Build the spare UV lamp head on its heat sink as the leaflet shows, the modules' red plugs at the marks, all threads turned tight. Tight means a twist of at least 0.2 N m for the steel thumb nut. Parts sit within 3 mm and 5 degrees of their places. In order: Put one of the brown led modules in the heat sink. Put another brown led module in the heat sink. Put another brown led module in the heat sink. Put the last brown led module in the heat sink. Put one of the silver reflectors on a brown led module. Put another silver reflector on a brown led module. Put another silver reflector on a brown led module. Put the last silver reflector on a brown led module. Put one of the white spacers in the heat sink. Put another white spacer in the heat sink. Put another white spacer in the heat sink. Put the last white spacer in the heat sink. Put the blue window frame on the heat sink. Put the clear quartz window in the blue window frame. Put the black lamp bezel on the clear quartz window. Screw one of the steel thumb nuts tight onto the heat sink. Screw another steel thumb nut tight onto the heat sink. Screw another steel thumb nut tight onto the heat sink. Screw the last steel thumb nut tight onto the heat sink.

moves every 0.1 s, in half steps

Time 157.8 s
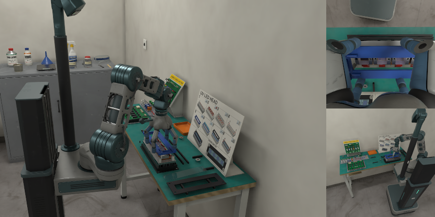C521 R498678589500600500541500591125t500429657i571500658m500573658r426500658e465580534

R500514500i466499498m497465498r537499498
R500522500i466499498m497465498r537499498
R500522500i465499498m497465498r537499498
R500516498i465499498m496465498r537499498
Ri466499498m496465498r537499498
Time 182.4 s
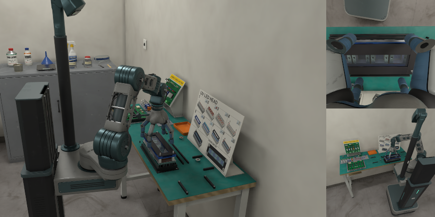C521 R494676603500600500541500591146t500417657i582500657m500583658r418500658e467583542

R500468500
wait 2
R500500500
hold
Rt500506500i493500500m500495500r505500500
R500496500t500512500i487500500m500489500r511500500
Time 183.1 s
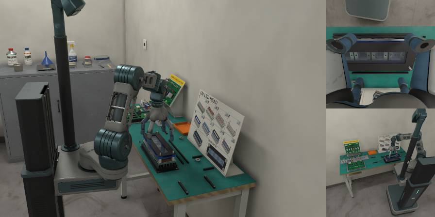C521 R494673603500600500541500591144t500419658i581500657m500582658r419500658e466582541

R500490500t500512500i487500500r511500500
R500484500t500512500i488500500m500490499r511500500
R502480500t500512500i488500500m500490499r511500500
R512482497500498500500t500512500i488500500m500489500r511500500
R523486493500494500500t500512500i488500500m500488500r511500500
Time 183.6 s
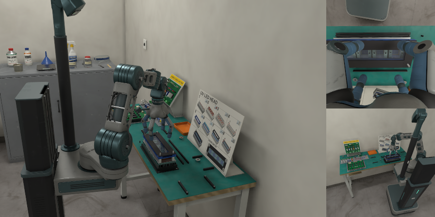C521 R494669602500600500541500591107t500439658i561500657m500565657r436500658e466581540

R537492489500488500500t500512500i488500500m500488500r511500500
R545498488500482500500t500512500i488500500m500488500r512500500
R547500488500474500500t500512500i488500500m500488500r512500500
R545500488500468500500t500512500i488500500m500488500r512500500
R541500487500464500500t500512500i488500500m500488500r513500500
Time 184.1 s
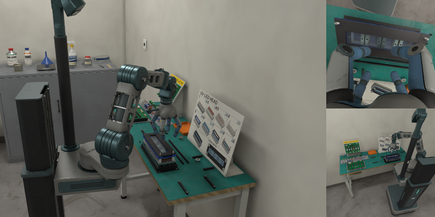C521 R505668599500600500522500597070t500458658i544500657m500548658r453500658e471581540

R539502487500462500500t500513500i488500500m500488500r513500500
R537500489500460498500t500508500i488500500m500488500r513500500
R537500491500460498500t500506500i495500500m500488500r512500500
R535500492500460498500i495500500m500495500r506500500
R535500490500458500500i497500500m500494500r504500500
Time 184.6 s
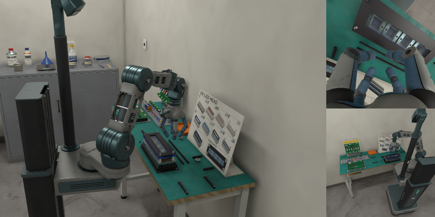C521 R515668596500600500486500599041t500472658i530500658m500531658r470500658e475582540

R533500490500458500500t500503499i495500499m500496499r505500498
R533500490500458500500t500501500i498500500m500497500r502500500
R533500490500458498500
R535500490500458498500t500499500r499500500
R535500490500458498500
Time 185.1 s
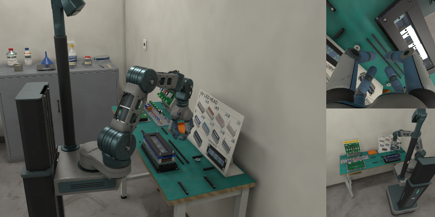C521 R524668593500600500449500586036t500473658i527500657m500528658r473500658e479583541

R535500490500460500500
R535500490500460500500
R537500491500460498500
R539500489500462498500e521514504
R541502487500464500500e523516503
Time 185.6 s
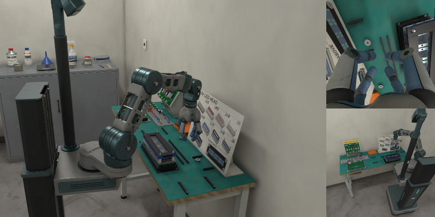C521 R534668591500600500422500562036t500472657i527500657m500528658r473500657e484585541

R543504487500468500500e525514505
R543506489500474498500e523514505
R537508491500482498500
R531508490500488498500
R523510493500494500500
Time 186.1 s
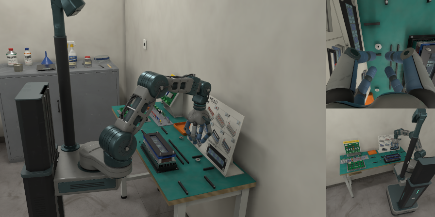C521 R544670588500600500410500544036t500472657i527500657m500528658r473500657e490589543

R514510496500498500500
R504508498
hold
R500500500
hold
hold
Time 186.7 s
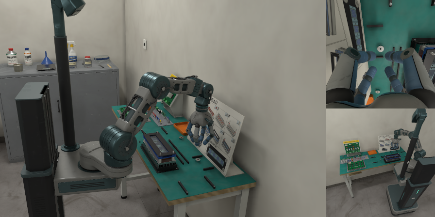C521 R546671587500600500410500543036t500472657i527500657m500528658r473500657e491590543

R500518500
R500538500
R500566500
R502584500
R500588500
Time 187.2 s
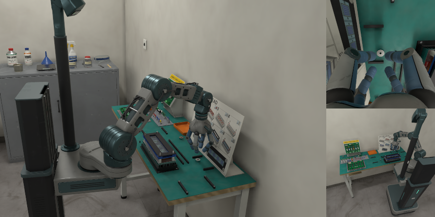C521 R546684587500600500410500543036t500472657i527500657m500528658r473500657e494593545

R500576500
R500556500
R500536500
R500518500
hold
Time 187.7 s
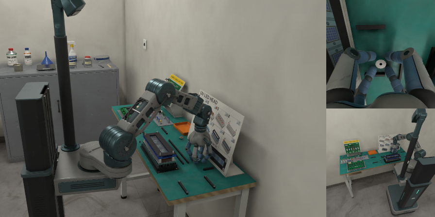C521 R546697587500600500410500543036t500472657i527500657m500528658r473500657e497598547

hold
Rt500505500i495500500m500495500r504500500
hold
Rt500505500i495500500m500495500r504500500
Rt500505500i495500500m500495500r504500500
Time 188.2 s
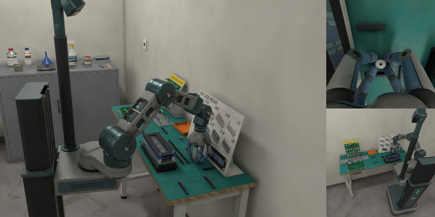C521 R546697587500600500410500543026t500478657i522500658m500523658r476500657e497597547

Rt500505500i495500500m500495500r504500500
Rt500505500i495500500m500495500r504500500
Rt500499500i500500499m500499500r502500501
Rt500508496i488500494m500487494r511500495
Rt500516491i476500486m500476486r522500487
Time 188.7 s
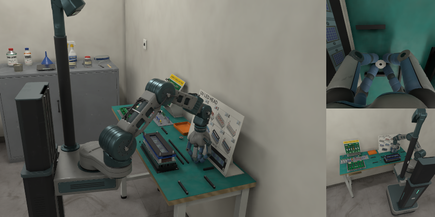C521 R546697587500600500410500543021t500481657i520500657m500520658r480500658e497597547

Rt500521488i469500481m500468480r530500481
R500494500
R500482500m500470481
R500458500500498500500r527500483
R498430498500494500500
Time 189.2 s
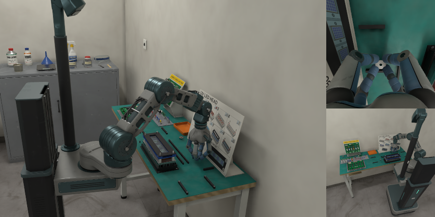C521 R546691587500600500409500542018t500482656i518500657m500519657r481500657e496596546

R492410497500484500500e473470479
R483402492500470500500e467468474
R470406486500458500500e460466469
R455418477498448500500
R438440469498444500500
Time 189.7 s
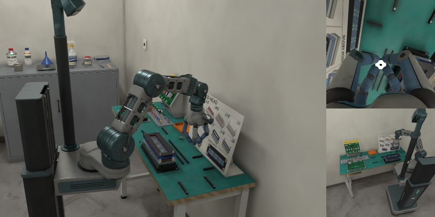C521 R538668583501600500400501509018t500482656i518500657m500519657r481500657e486586539

R423464463500444502500
R412484458500450502500
R410498455498456500500
R421508461498468500500
R442514473500484502500
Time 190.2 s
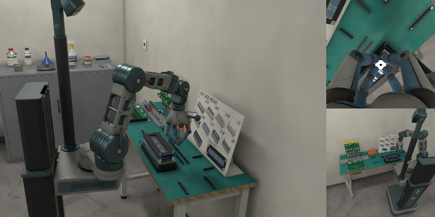C521 R517666573501600500404501471018t500482656i518500657m500519657r481500657e468578527

R466514484500494502500
hold
hold
hold
hold
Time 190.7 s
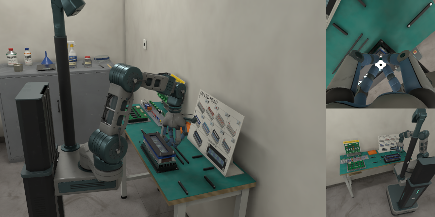C521 R514667572500600500405501469018t500482656i518500657m500519657r481500657e465577524

R500516500
R502530500
R502534500t500518490r528500482
R500530498
R500526498
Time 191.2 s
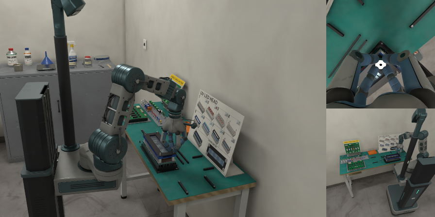C521 R514675572500600500405500470018t500482656i518500657m500519657r481500656e467578526

R500520500500500500500
R500512500
hold
hold
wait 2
Re508490501
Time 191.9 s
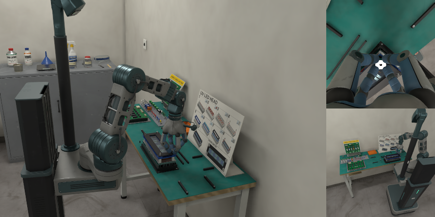C521 R514676572500600500405500470017t500483656i518500657m500519657r481500656e468579527

Re512482503
hold
Re509488505
R500502500500502500500
R500502500500520500500
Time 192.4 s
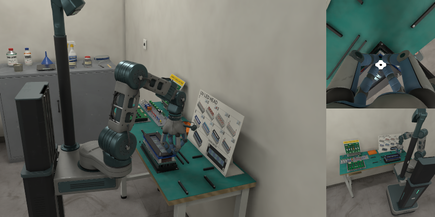C521 R514676572500600500405500470017t500483656i518500657m500519657r482500656e470575528

R500502500500542500500
R500504500500574500500
R500504500500600500500
R500504500500614500500
R500504502500618500500
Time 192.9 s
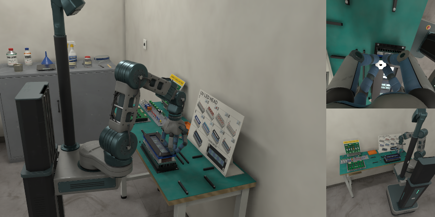C521 R514676572500600500408500539017t500483656i518500657m500519657r482500656e470575528

R500504502500618500500t500517491m501470481
R500504502500618500500
R500504502500618500500
R500504502500618500500
R500504502502618500500
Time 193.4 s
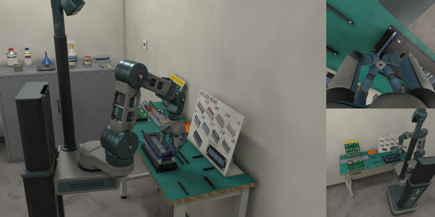C521 R514676572500600500490500599017t500482656i518500657m500519657r482500656e470575528

R502502502502618500500
R502502502500618500500
R502504502500618500500
R502502502500618500500
R502502500500618500500
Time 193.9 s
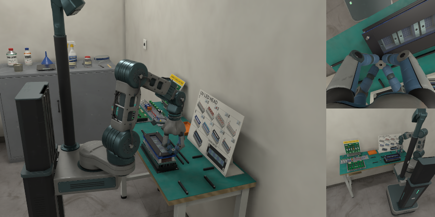C521 R514676572500600500582500557017t500482656i518500657m500519657r482500656e470574528

R502502500500618500500
R502502500502618500500
R502502500502618500500e495498509
R502502500500618500500
R502502500498618500500
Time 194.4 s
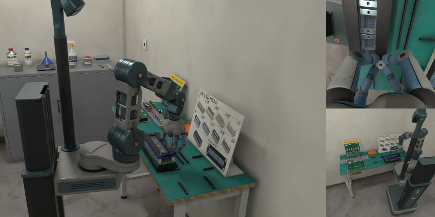C521 R514676572500600500590500455017t500482656i518500657m500519657r481500656e469574529

R502502500500618500500
R502502500500618500500
R502502498500618500500e502500498
R500502498500618500500
R500502498502616500500
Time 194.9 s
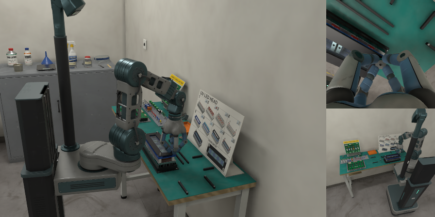C521 R514676572500600500504500400017t500482656i518500657m500519657r482500656e469574530

R500502500500590500500
R500502500500554500500
R500502500500534500500
R500502498500528500500
R500502498500528500500
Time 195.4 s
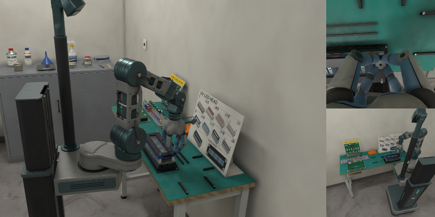C521 R514677572500600500452500412017t500482656i518500657m500519657r481500656e469574530

R500502500500528500500
R500502500500528500500
R502502498500528500500t500516492m501470481e490500513
R500502498500526500500m501470481e477502525
R500502500500520500500m501470481e475502529
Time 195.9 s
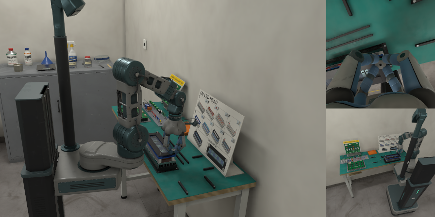C521 R514677572500600500432500427017t500482656i518500657m500519657r481500656e466574533

R500502500500516500500m501470481r528500482e479502529
R500502500500516500500m501470481e479502529
R500502500500518500500m501470481e479504529
R500502500500516500500m501470481e479504529
R500502500498516500500m501470481e482504530
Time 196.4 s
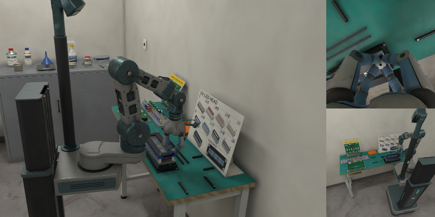C521 R514677572500600501421500438017t500482656i518500657m500519657r481500656e461574540

R500502500498516500500m501470481e484502532
R500502500500516500500m501470481e484500532
R502502500500516500500m501470481e486500532
R502500500500516500500m501470481e488502534
R502500500498516500500m501470481e490500535
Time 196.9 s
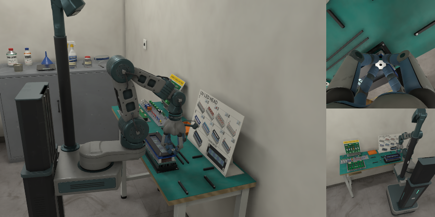C521 R514676572500600500413500451017t500482656i518500657m500519657r481500656e456575549

R504500501500516500500m501470481e488500550
R502502500500516500500m501470481e481500573
R500502500500512498500m502470481e478500569
Rm502470481
Rm502470481
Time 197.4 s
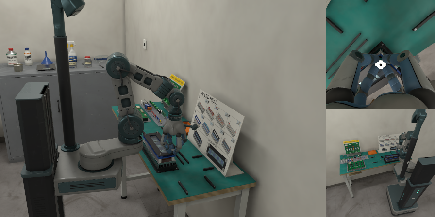C521 R514677572500600500408500461017t500482656i518500657m500519657r481500656e453575562

R500502500500500500500m502470481
Rm502470481
Rt500512494i478500487m501477486r522500487
R500502500500494500500t500504498i492500496m500492496r508500496
R500502500500482500500t500499500i501500500m500501500r499500500e501498510
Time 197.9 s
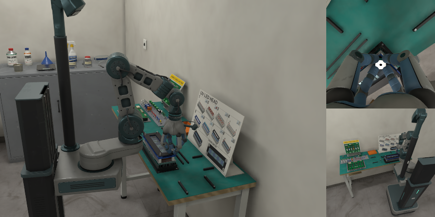C521 R514677572500600500409500459019t500482656i519500657m500520657r481500656e452575562

R500502500500442500500t500497500i503500500m500503500r497500500e499498526
R500502500498402500500t500497500i503500500m500503500r497500500e500498530
R500502498498382500500
R500500498500380500500t500499500i501500500
R500500498500380500500t500498500i502500500m500501500
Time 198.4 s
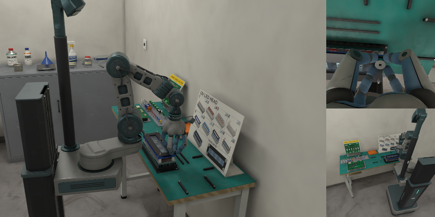C521 R514677572500600500477500403026t500478657i522500657m500523657r477500657e452575564

R500500500500380500500i502500500m500501500r499500500
R500500502500380500500t500498500i502500500m500501500e504500483
R500500500500380500500m500501500r498500500e501500496
R500500500500380500500t500499501r499500501e500500502
R500500500500380500500r499500501e502500502
